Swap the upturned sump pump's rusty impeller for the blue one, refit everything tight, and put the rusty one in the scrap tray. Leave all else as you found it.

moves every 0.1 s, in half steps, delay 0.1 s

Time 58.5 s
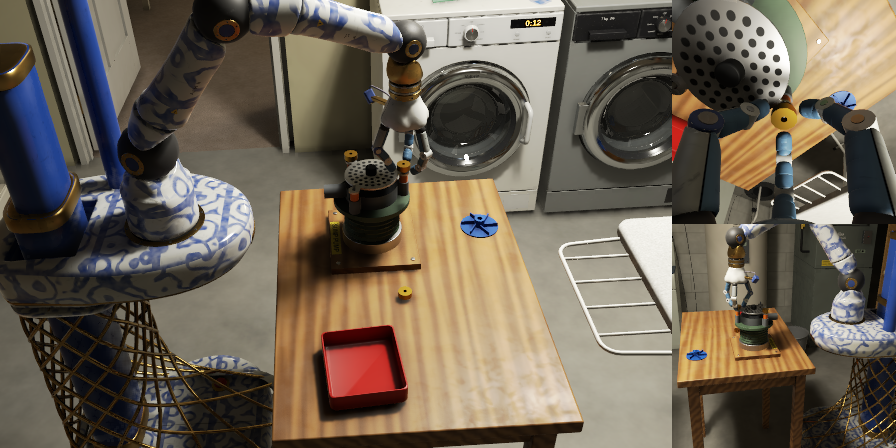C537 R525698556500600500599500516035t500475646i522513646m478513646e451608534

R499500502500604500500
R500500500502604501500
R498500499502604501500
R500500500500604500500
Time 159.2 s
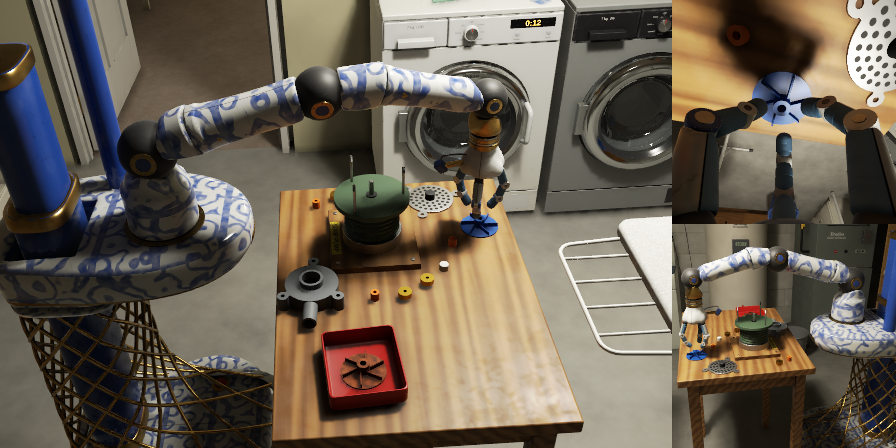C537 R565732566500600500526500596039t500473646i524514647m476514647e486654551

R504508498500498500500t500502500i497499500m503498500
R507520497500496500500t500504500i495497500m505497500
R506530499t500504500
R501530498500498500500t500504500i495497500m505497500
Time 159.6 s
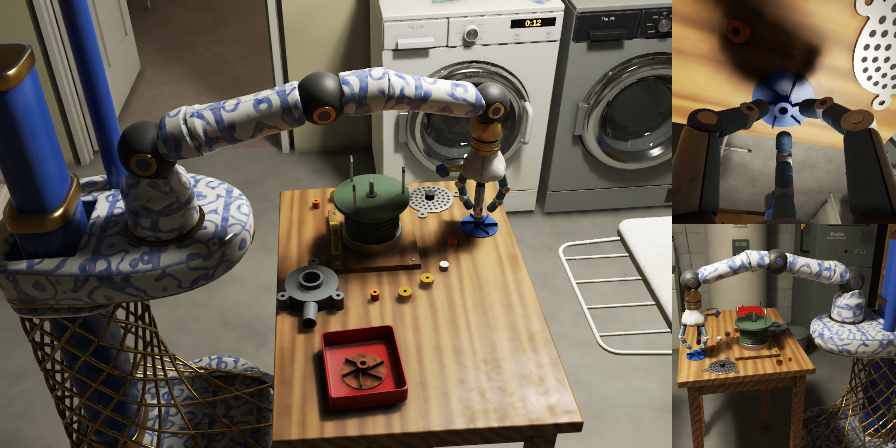C537 R566735566500600500524500597032t500476646i521512647m479512647e487657552

R500522500t500504500i495497500m505497500
R500516500t500504500i495497500m505497500
R500508500t500504500i495497500m505497500
Rt500504501i495497500m505497500
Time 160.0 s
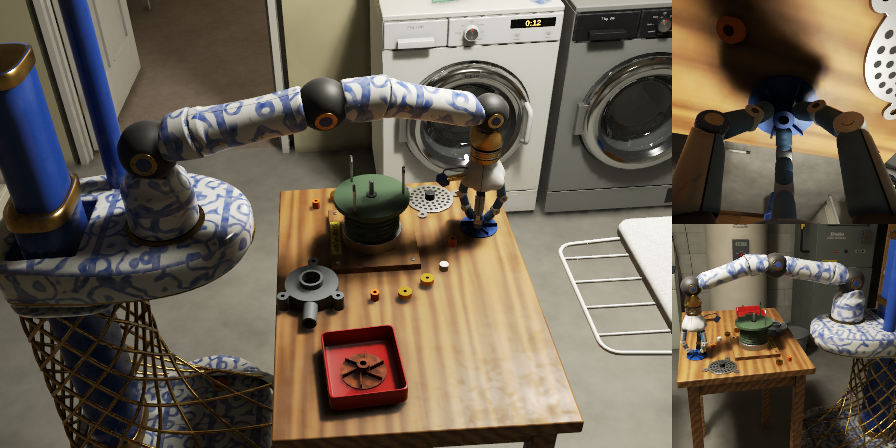C537 R566740565499600500524500597021t500480646i516509647m484509647e488660552

Rt500504501i495497500m505497500
Rt500502499i496498498m504498498
Rt500507496i490494494m510494494
Rt500512493i484491489m516491489
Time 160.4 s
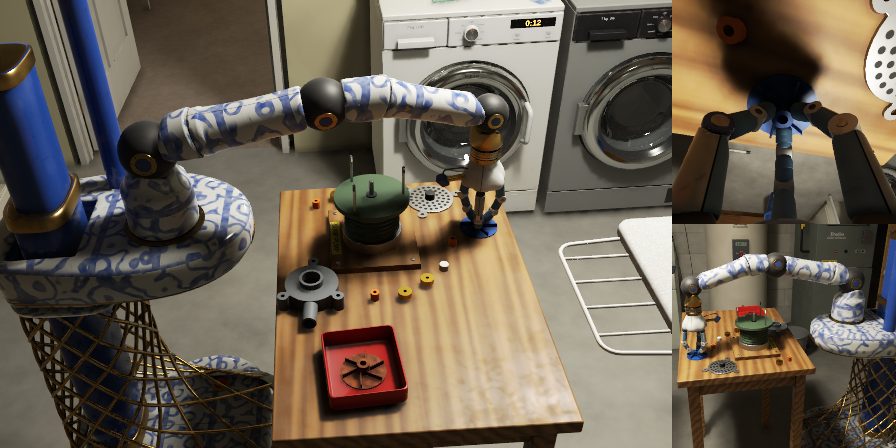C537 R566739565500600500524500597017t500482647i514508648m486508648e488660552

Rt500513493i483491489m517490489
Ri484491490m516491490
hold
R500496500
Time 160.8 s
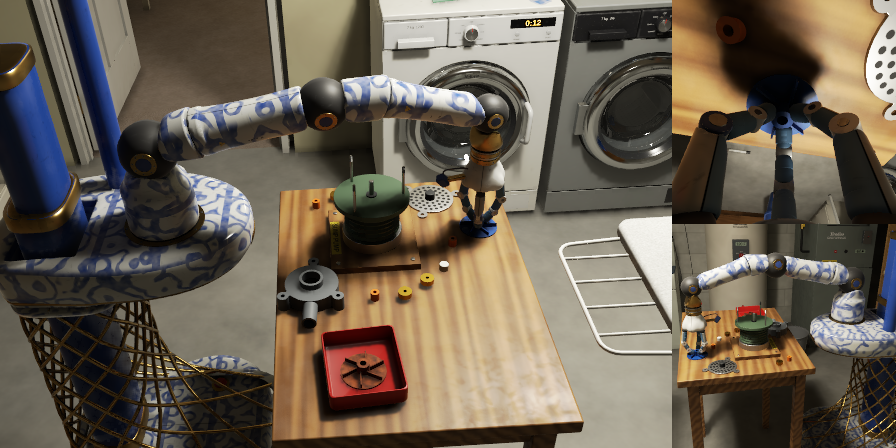C537 R566740565500600500524500597015t500483646i513507646m487507647e488660552

R500482500
R497462501
R491434499500498500500
R486414496500496500500
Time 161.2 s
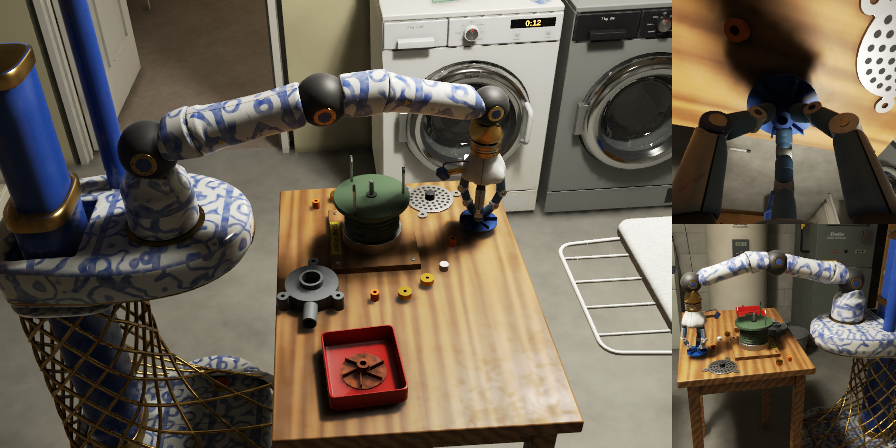C537 R566734566500600500524500597015t500483646i513507646m487507647e487658552

R477404495500494500500
R465404495500494500500
R453406492500492500500
R444412491499492502500
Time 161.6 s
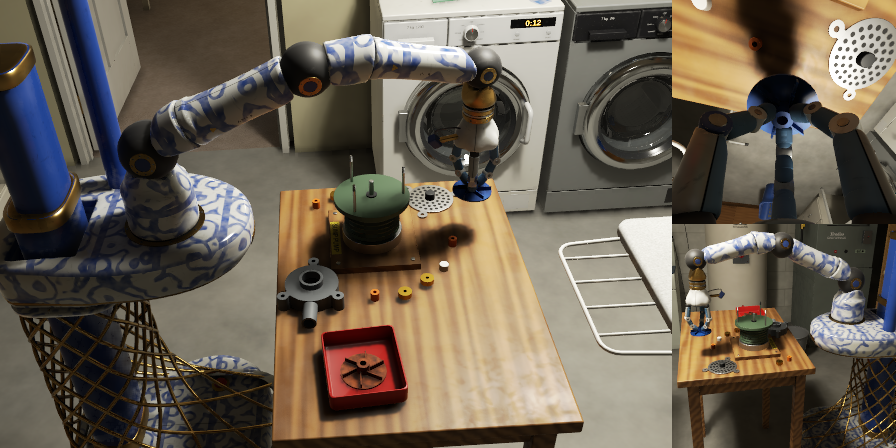C537 R560713564501600500520500598015t500483646i513507646m487507647e481642549

R435420487499492502500
R426428486499492502500
R417436485499492502500
R413444485499492502500
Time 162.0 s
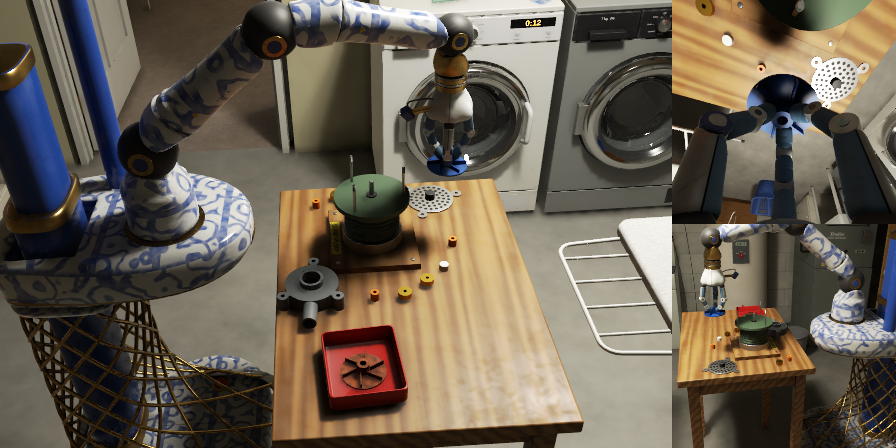C537 R545696562501600500514500599015t500483646i513507646m487507647e468621545

R406458483501492503500
R403472481501492503500
R400492482499492502500i485492491m515490490
R405512482499492502500
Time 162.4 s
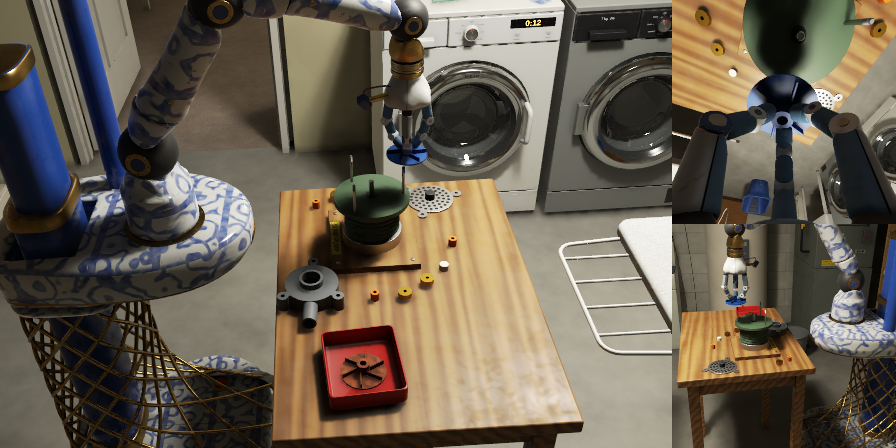C537 R524688558501600500508500600015t500483646i513507646m487507647e449606542

R426534486
R452548491501498503500
R474546496501498503500
R489532498
